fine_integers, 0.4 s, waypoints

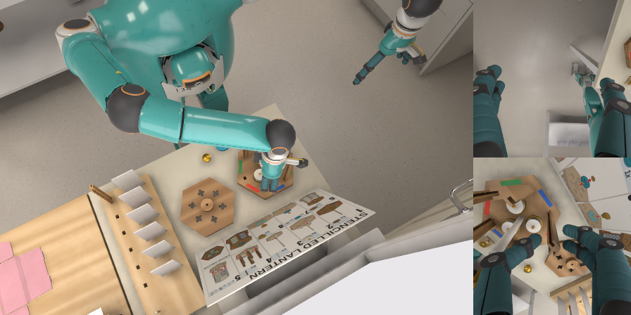R 507 40 999, 3 -5 -100, 83 -55 5, 28, tips 0 -23 145, 12 22 147, -12 22 147. L 416 433 1107, 0 0 -100, 0 -100 0, 126, tips 0 75 145, 12 -74 147, -12 -74 147. Base. Camera 733 -149 1885, -33 15 -93, 47 88 -3
50681,4020,99883,27168,14562,-50,2760,0,-2276,14543,1151,2193,14677,-1151,2194,14654,41612,43263,110676,-31385,16,56,12610,0,7515,14544,1152,-7407,14654,-1152,-7407,14654,0,0,0

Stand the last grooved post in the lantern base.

49357,1161,103442,27556,13813,-55,2793,0,-2346,14533,1151,2207,14672,-1151,2208,14648,41627,43254,110684,-31386,16,52,12610,0,7516,14543,1151,-7410,14652,-1151,-7410,14652,-14,13,-1
